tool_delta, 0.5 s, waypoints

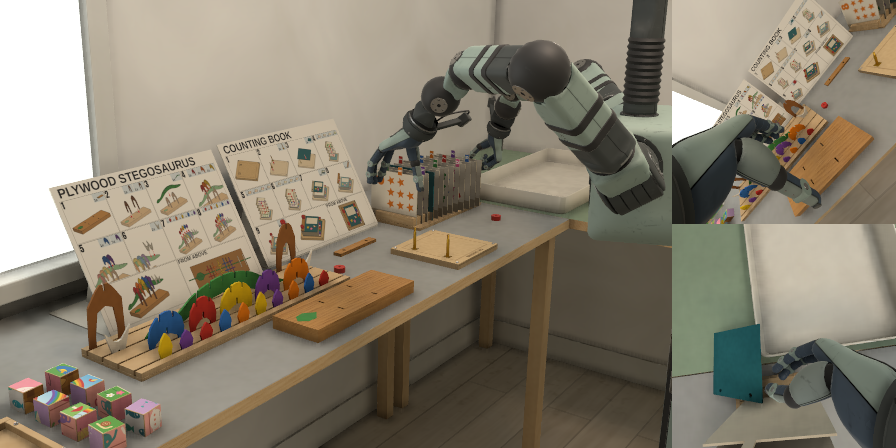R 387 576 2461, -77 57 30, 63 75 18, 14, tips 13 26 104, 20 52 105, 5 53 105, -8 34 56. L 119 428 1656, -1 100 0, 76 1 -65, 81, tips 13 10 103, 18 -89 104, 3 -89 105, -11 -90 102. Base. Camera 694, 0 30 96, 100 0 0

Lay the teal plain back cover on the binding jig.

R493530522506531558501t500499500i500501500m500500500r500500500 L500500500500500500500 B500500500
